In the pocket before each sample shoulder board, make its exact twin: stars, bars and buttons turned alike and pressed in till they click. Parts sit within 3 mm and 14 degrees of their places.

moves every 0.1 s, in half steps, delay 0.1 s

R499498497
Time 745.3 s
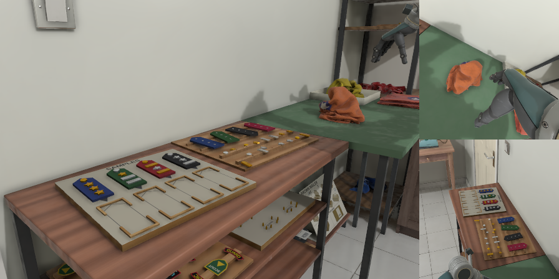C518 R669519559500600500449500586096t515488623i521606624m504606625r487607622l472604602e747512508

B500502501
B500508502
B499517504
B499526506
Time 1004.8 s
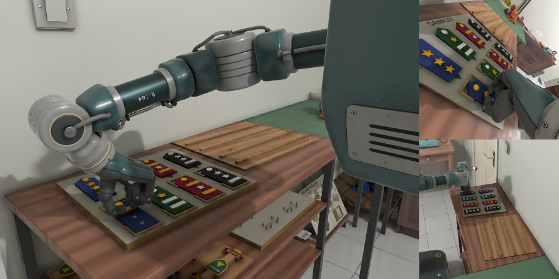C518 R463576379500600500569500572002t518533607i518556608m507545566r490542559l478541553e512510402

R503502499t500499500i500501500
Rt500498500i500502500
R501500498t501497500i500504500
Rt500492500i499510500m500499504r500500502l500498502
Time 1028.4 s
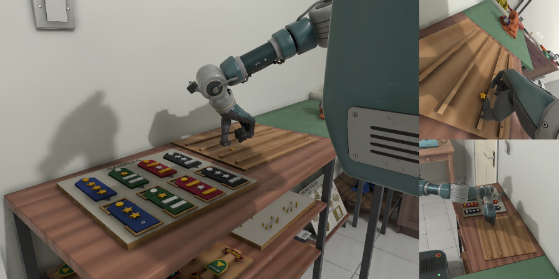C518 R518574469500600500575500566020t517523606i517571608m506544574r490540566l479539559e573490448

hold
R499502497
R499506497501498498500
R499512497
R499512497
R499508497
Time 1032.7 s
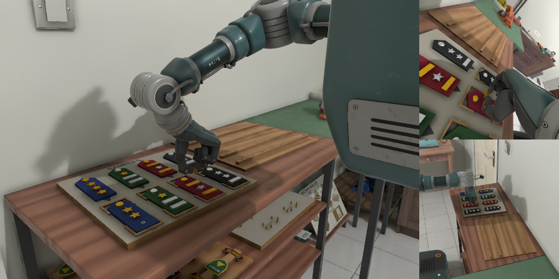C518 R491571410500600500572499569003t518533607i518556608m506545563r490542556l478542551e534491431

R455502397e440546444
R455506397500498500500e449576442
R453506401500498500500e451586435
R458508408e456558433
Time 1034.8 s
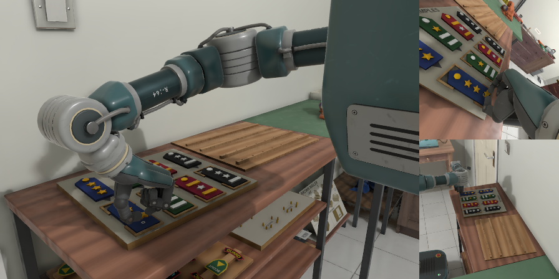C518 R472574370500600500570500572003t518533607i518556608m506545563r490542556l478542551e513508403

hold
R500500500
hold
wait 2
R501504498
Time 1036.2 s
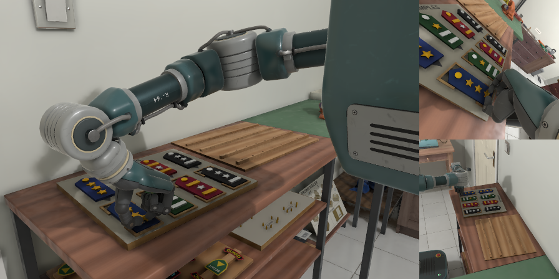C518 R472576370500600500570500572002t517533607i518556608m506545563r490542556l478542551e513510403

Rt500501499i500499499r500501500
R501502498t500499500i500501500r500499500e499510497
Rt500498500e501512498
Rt500497500i500502500
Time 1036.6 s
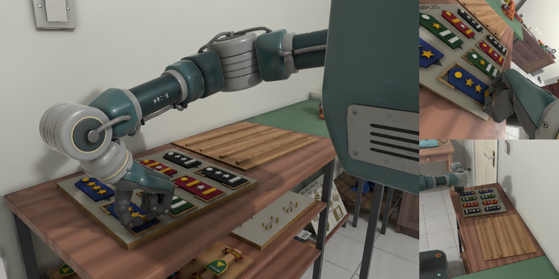C518 R472577370500600500570500572003t517533606i518557608m506545563r490542556l478542551e513510403

Rt500497500i499503500
Rt500494500i499508500m500499503r500499502l500499501
Rt499491501i498511500m500499507r500499503l500499503
Rt500494501i499509500m500498507r500499507l500499503
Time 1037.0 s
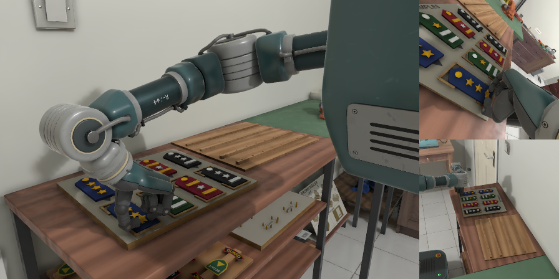C518 R472577370500600500570500572011t517528606i518563608m506544564r490541557l478541552e513511403

Rt500498500m500500506l501498506
Rm500500505l500500503
Rr500500502l500500503
R501496498r500500502l500500502
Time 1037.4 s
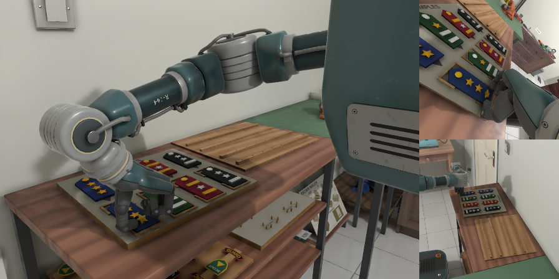C518 R472577370500600500570500572018t517524607i517570608m506543573r490540563l478540557e513511403

R503490499r500500502l501499503
R499484497499500502500r500500502l501500501
R482486487489500510500l501500501
R467494477481500519500
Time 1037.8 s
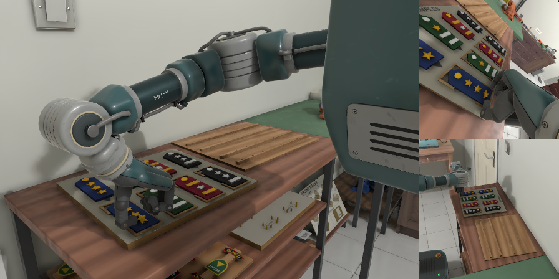C518 R470574369497600497570504572018t517524607i517570608m506543574r490540566l479539559e513510404

R475508483485500517500
R491522492
R499530497
R500534496i500499501e505532496
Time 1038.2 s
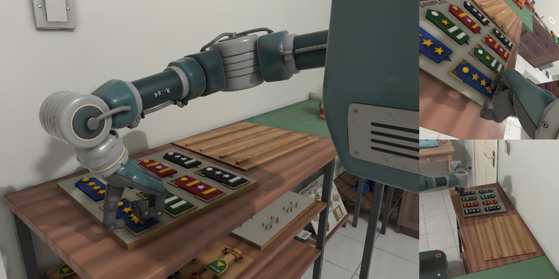C518 R467576367490599491569513571018t517524607i517570607m506543574r490540566l479539560e514511404

R499528494e505532496
hold
Ri499502506
hold
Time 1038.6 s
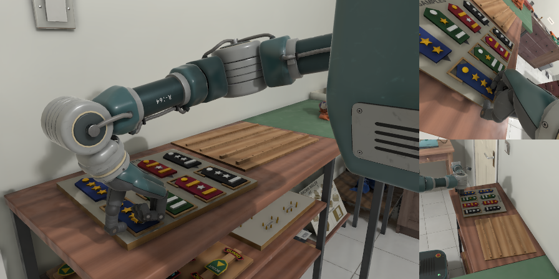C518 R467577368491599492569512571017t517524607i518568603m506543574r490540566l479539560e514514404

R497520493i499503507
R497500493494500501500i499503508
R497482493
R499474494i499503506
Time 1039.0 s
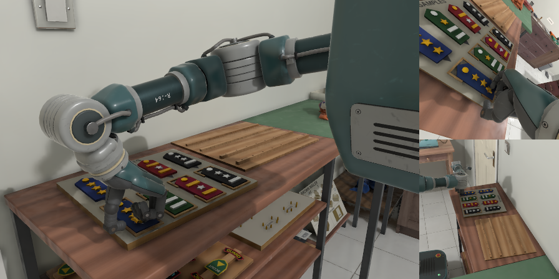C518 R467576367491599492569512571018t517524607i517570609m506543574r490540566l479539560e514513404

R500474496
R502480497i500499498
R503488499i501498496
R503494499
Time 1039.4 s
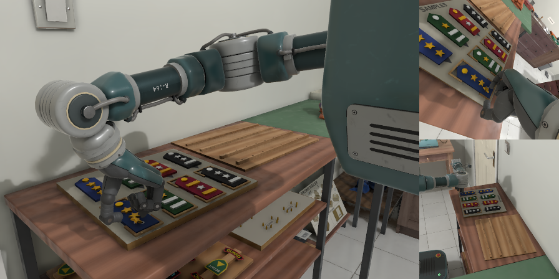C518 R466572367490599490569514571018t517524607i517571611m506543574r490540566l479539560e514511405

Ri500499498
R501498498
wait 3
R503500499500502500500t500499500i500502500
R503500499498508499500
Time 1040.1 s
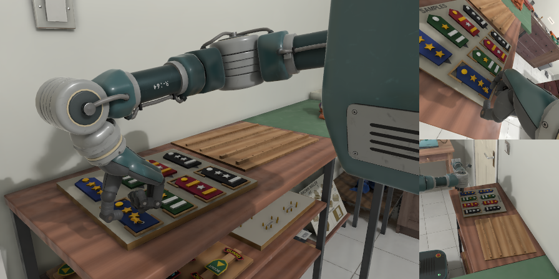C518 R467571367490599490569514571017t517524607i517569608m506543574r490540566l479539560e514511405

R502500501495514497500
R502500501492522498500
R502500504488528497500e507504511
R504502505486532496500e506496513
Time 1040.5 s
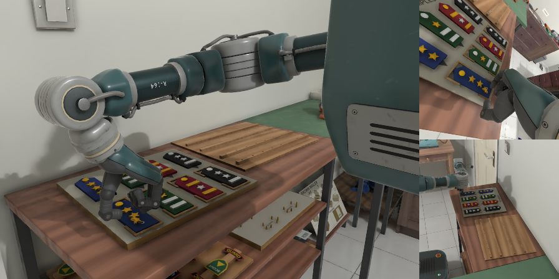C518 R467571367491599487577515561019t517523607i517571608m506543574r490540566l479539560e514512405

R504500505486534496500
R503500502487536499500
R505500503486536501500e514504523
R505502503486536501500e515494526
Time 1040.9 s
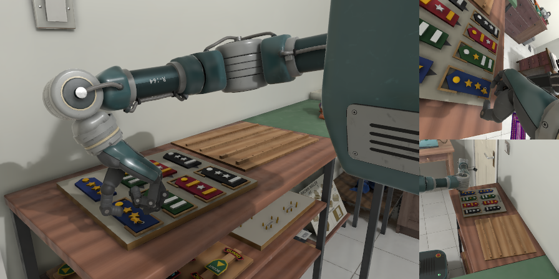C518 R467572368488597480590519538019t517523607i517571608m506543574r490540566l479539560e516513409

R505500503486534501500
R503500502486534501500
R505500503485536502500
R505502503485536502500
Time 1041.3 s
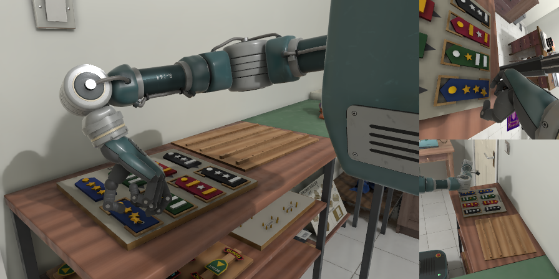C518 R467572368482595473597522513019t517523607i517571608m506543574r490540566l479539560e520513414

R506500501485536505500
R504500500485534505500
R506500501487534506500
R506502501487534506500
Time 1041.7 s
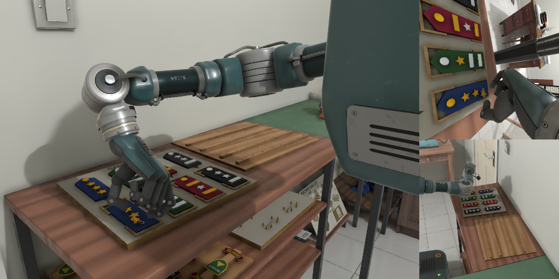C518 R468572369471591469596525485019t517523607i517571608m506543574r490540566l479539560e527517420

R504502500489532507500
R504502500490528508500
R503500499492520505500
R503500499495514504500
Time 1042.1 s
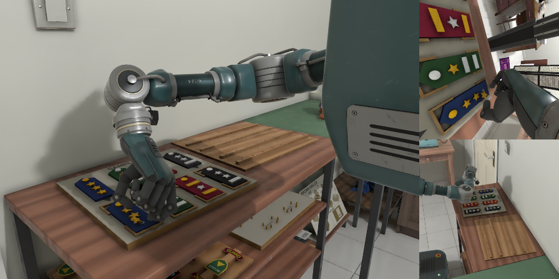C518 R468572370460587470588528461019t517523607i517571608m506543574r490540566l479539560e535522427

hold
hold
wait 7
R499500494
hold
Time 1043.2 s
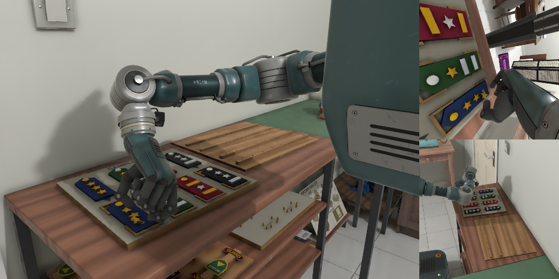C518 R468572370458586470587528459019t517523607i517571608m506543574r490540566l479539560e537523428

hold
R501500498
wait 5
R496508495500506500500t500505500i500495500
R491516492500512500500
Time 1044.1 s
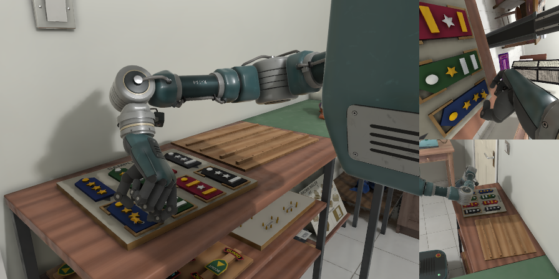C518 R468572369458586471586528458019t517523607i517571608m506543574r490540566l479539560e536523427

R493516493i500495500
R498510496i501495500
Ri501495500
R501502498t501501500i501495500
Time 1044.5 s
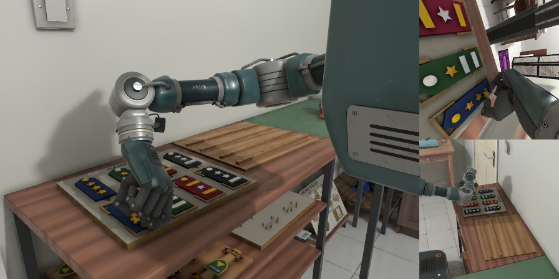C518 R467575369457586473584528454011t517528607i517565608m506543574r490540566l479539560e536524427

Rt500503500i500495500
Rt500504500i500495500
Rt500504500i501495500
Rt500504500i501495500
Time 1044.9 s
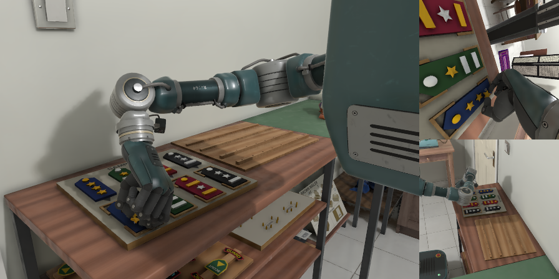C518 R467575369457586473584528454006t517531607i518559608m506543574r490540566l479539560e536524427

Rt500502500i501495500
Rt500500499i500499499
Rt501502497i500497497m500500498r500500498l500500498
Rt501502498i500498498m500500497r500500497
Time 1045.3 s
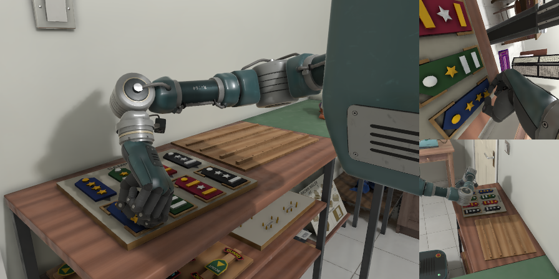C518 R467575369457586473584528454002t517532607i519556609m506543574r490540566l479539560e536524427

Rt500504499i500497499m500500497l500500497
Rt500503499i501496499m500500497r500500497
Rm500500497r500500497l500500498
Ri501496498m500500497l500501498
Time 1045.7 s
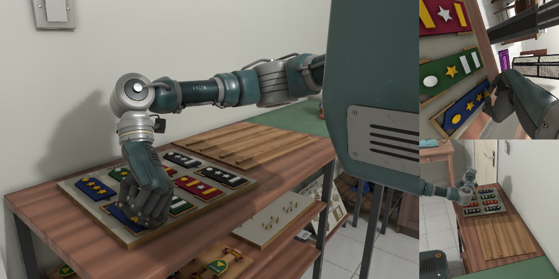C518 R467575369457586473584528454002t518533607i519556609m507544570r490540562l479539557e536524427

hold
Rr500501499l500501499
hold
hold
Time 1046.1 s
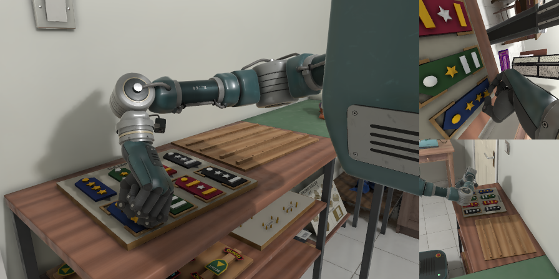C518 R467575369457586473584528454002t518533607i519556609m507544567r490541560l478541555e536524427

R499496497
R499490497
R501484498
R501480498501498498500
R501476498502492497500
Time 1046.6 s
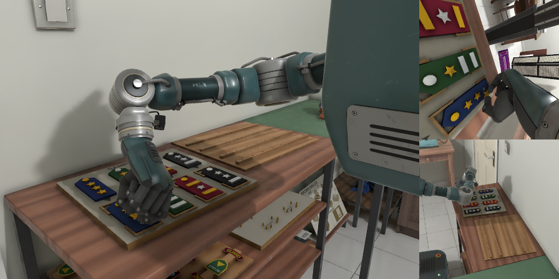C518 R467573369457586473584528454002t518533607i519556609m507544567r490541560l478541555e536523427

R501476498503486495500
R501480498507478493500
R500486500508472491500
R501492498511468490500
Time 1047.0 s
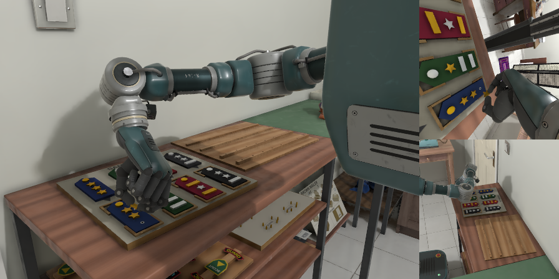C518 R467568369464588471590526466002t518533607i519556609m507544567r490541560l478541555e533520425

R503498499512466488500
R503500499513464490500e462470470
R503500499513464490500e462456470
R503498499514464492500
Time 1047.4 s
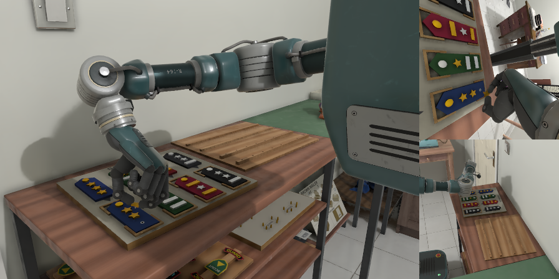C518 R468568369478593471598520491002t518533607i519556609m507544567r490541560l478541555e525515420

R503498499514464492500
R504498498514464492500
R504498498515464495500
R506500499517464496500
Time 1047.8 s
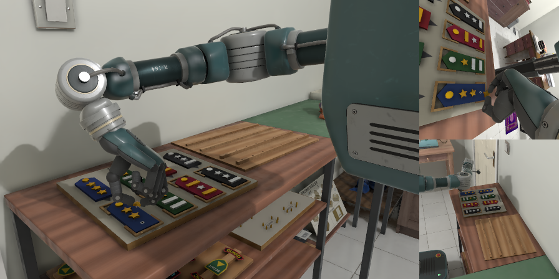C518 R469568369491597476597514519002t518533607i519556609m507544567r490541560l478541555e519508413

R506500499517464496500
R507502497517464496500e482496472
R506506499515464498500
R506512499514464499500
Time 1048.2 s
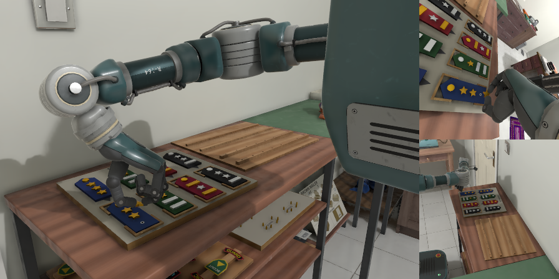C518 R470568370498599486589508545002t518533607i519556609m507544567r490541560l478541555e515506408

R506514499516466501500
R507516497516468501500e490508482
R507516497513472501500e494520487
R506514499509480501500e500520496
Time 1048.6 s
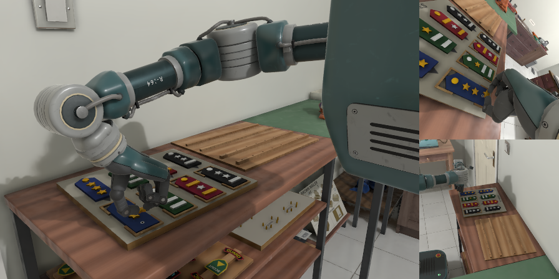C518 R471572370501600497576502565002t518533607i519556609m507544567r490541560l478541555e513505404

R503510499506486501500e499512494
R504508498
R502504497
hold
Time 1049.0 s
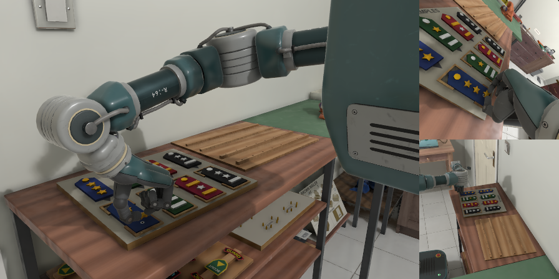C518 R472574370500600500570500572002t518533607i519556609m507544567r490541560l478541555e512508403

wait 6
R502500501
hold
hold
R503498499
hold
hold
hold
hold
hold
R502504497
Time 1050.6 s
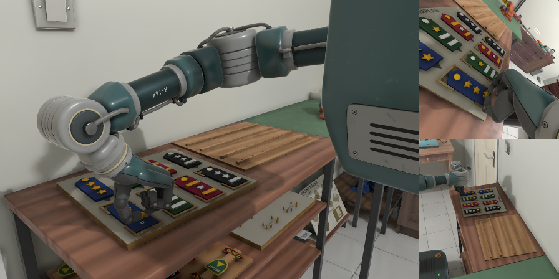C518 R472574370500600500570500571002t518533607i519556609m507544567r490541560l478541555e512508403

R502508497500502500500
R502510497
R501510498
hold
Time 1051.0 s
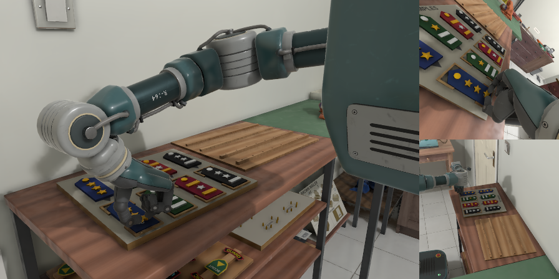C518 R472576370500600500571500571002t518533607i519556609m507544567r490541560l478541555e512509403

R501502498
hold
hold
Rt500501499i500498498
Rt499500500i500499500
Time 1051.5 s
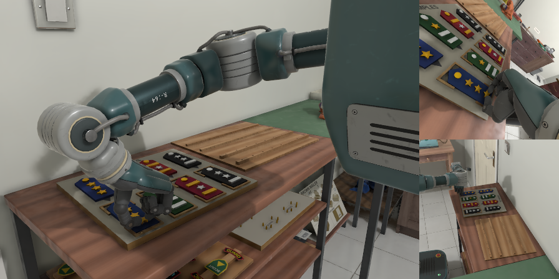C518 R472576370500600500571500571002t518533607i519556609m507544567r490541560l478541555e512510402

Rt500499500i500501500
R503500499t500498500i500502500
Rt500497500i500503500
Rt500494500i499508500m500500502r500500502l500500501
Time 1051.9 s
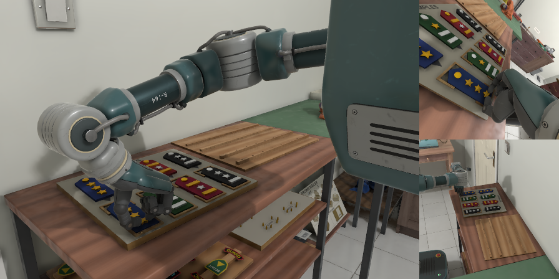C518 R472576370500600500571500571004t517532607i519558608m507544567r490541560l478541555e512510403

Rt499490499i498512499m500500504l500499503
Rt500494499m500500505r500500503l501498503
Rt500498500m500500504l501499503
Ri500501500m500500503r500500502l500500502
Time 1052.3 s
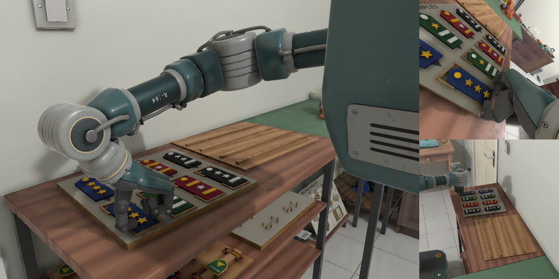C518 R472576370500600500571500571018t517523606i517569608m507543572r490541563l479539557e512510403

Rr500500502l500500502
hold
Rr500500502
hold
R501494498
R501488498
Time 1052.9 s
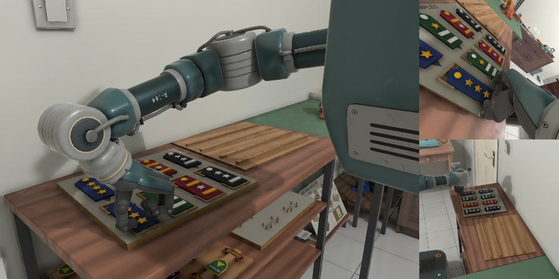C518 R472576370500600500571500571017t517524607i517569608m507543574r490541566l479539560e512510403

R501484498
R503486499
R503490499
hold
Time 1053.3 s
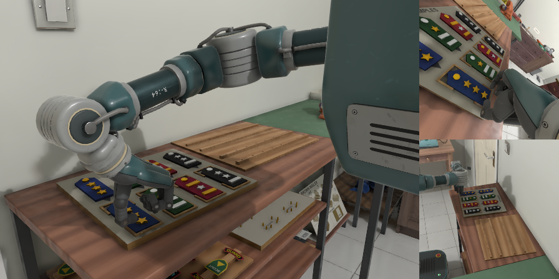C518 R472574370500600500571500571017t517524607i517569608m507543574r490541566l479539560e512508403

hold
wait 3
R482502487488500512500
R465506476480500521500
R473514483485500517500
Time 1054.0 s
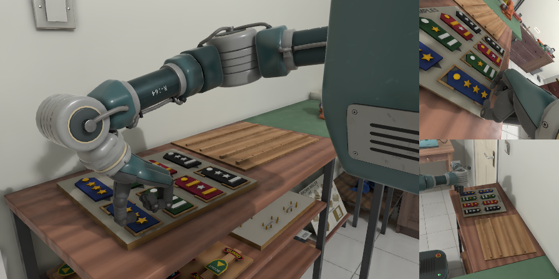C518 R470573369498600497570504571017t517524607i517569608m507543574r490541566l479539560e513508403

R490524494493500507500e504528500
R501530498e507540500
R499536497e507538497
R498532496i499502504
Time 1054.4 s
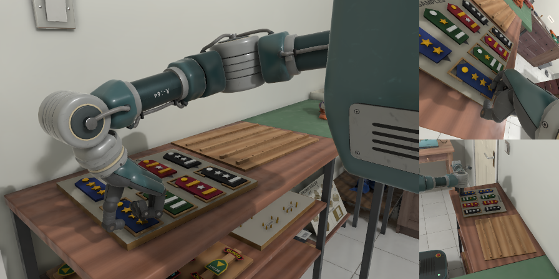C518 R467576367490599491570513570016t517524607i518568604m507543574r490541566l479539560e514512404

Ri499504507
R494528494i498505509
Ri498506510
R494524494t499496500i497510510
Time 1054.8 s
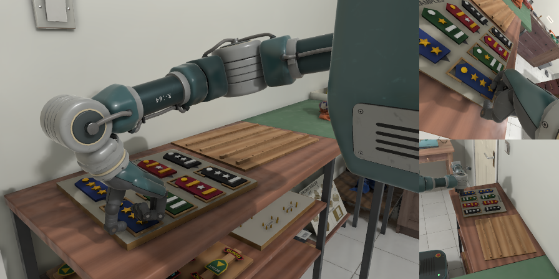C518 R467577367490599492570512570015t517524607i518566601m507543574r490541566l479539560e514514403

R494506494t498491500i496519510
R496486495t497486508i495529516
R499474497t499485514i497533519
R506472501497500501500t498483516i499531515
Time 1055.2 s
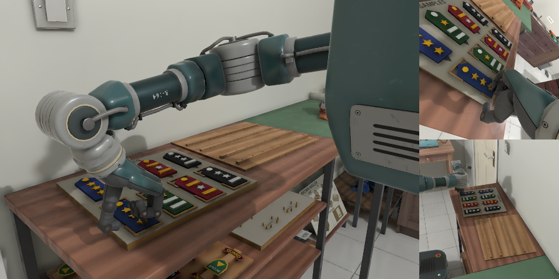C518 R466575366490599491570513570027t515516609i516573609m507543574r490541566l479539560e513512403

R515480507500500500500t502487510i501526508
R524488515502500497500i502525500
R531468522503500495500t500497501i500499500e512474526
R542450528507500493500t499499500i499495500e512444531
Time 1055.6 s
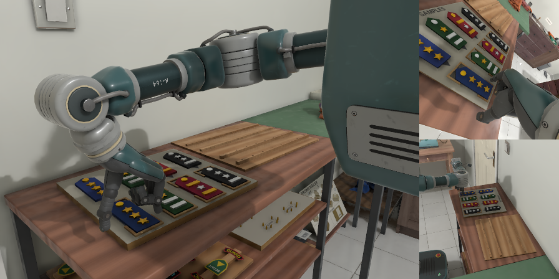C518 R468569368491599492570512571059t516499625i516602625m507543574r490541566l479539560e514510406

R549438535510500492500i499495500
R549436535511500490500i499498500
R539446529508500491500e513422517
R526460518505502491500e509436508
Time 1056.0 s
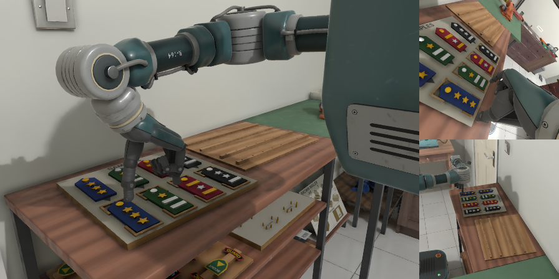C518 R477558375497600498570504571057t515498625i515596625m507543574r490541566l479539560e517497412

R514478508e505468503
R505490503501500498500
hold
R501498498
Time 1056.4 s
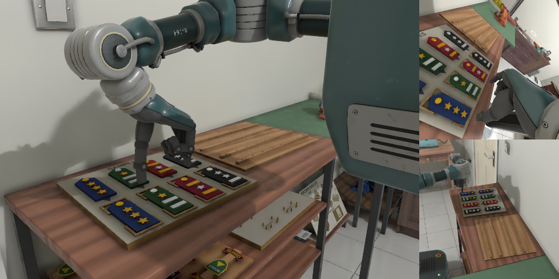C518 R481552378500600500571500571057t515498625i515596626m507543574r490541566l479539560e519488414

hold
hold
hold
hold
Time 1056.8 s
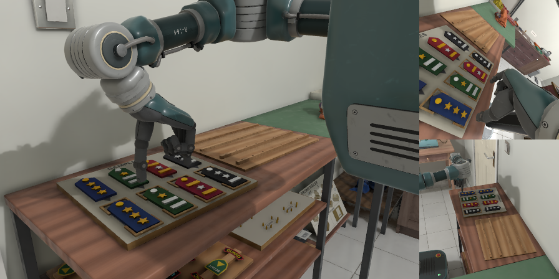C518 R481552378500600500571500571057t515498625i515596626m507543574r490541566l479539560e519488414

hold
hold
hold
hold
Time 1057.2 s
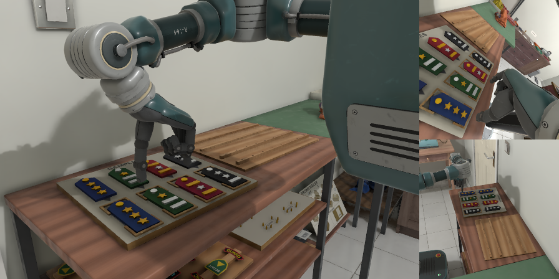C518 R481552378500600500571500571057t515498625i515596626m507543574r490541566l479539560e519488414

done
